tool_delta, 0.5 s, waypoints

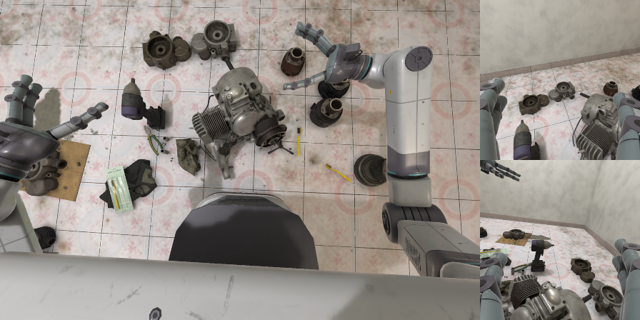R 138 447 319, -97 7 23, 21 -22 95, 126, tips 0 -75 146, 12 74 147, -12 74 147. L -379 343 167, 26 30 92, 95 11 -30, 126, tips 0 75 145, 12 -74 147, -12 -74 147. Camera 1059, -3 100 9, 100 3 0

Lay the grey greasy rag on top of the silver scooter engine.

R506501500500500498500 L503500498500502501500
